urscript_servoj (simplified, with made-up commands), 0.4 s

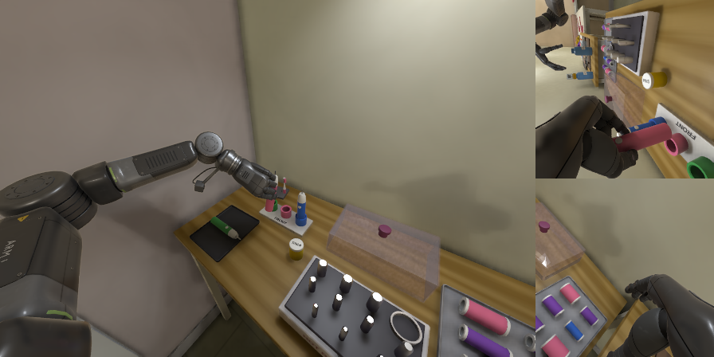R joints 63 82 -8 125 -92 101 -144, 380 -373 258, 0 0 -100, 100 0 0, 96, tips 15 -12 123, 21 106 124, 4 106 125, -13 107 122, -28 104 102. L joints 115 63 -102 95 137 -56 -118, 554 228 159, 64 -28 -71, 49 87 9, 10, tips 15 -29 124, 15 -63 126, 6 -45 63, -10 -43 56, -22 -42 51. Torso joints 180. Base. Head 24 25. Camera 163 38 501, 74 38 -55, 41 -91 -7
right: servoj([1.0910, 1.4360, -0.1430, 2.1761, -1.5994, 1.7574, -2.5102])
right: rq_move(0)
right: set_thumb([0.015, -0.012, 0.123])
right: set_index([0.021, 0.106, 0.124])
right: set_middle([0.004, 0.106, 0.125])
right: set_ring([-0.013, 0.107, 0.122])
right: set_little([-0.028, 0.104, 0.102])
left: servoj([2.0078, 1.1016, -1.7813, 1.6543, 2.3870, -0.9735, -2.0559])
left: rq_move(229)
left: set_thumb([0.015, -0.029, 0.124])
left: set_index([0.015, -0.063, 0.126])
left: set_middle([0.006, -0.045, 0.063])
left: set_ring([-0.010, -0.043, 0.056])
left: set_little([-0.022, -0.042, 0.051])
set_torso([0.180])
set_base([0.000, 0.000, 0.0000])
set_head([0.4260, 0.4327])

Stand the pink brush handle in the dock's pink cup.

right: servoj([1.0879, 1.4377, -0.1422, 2.1770, -1.5991, 1.7549, -2.5100])
left: servoj([1.8314, 1.0536, -1.7143, 1.5879, 2.5137, -0.7081, -2.2359])
left: rq_move(255)
left: set_thumb([0.017, -0.047, 0.119])
left: set_index([0.019, -0.044, 0.119])
left: set_middle([0.006, -0.045, 0.062])
left: set_little([-0.021, -0.042, 0.051])
set_base([0.000, 0.000, -0.0001])
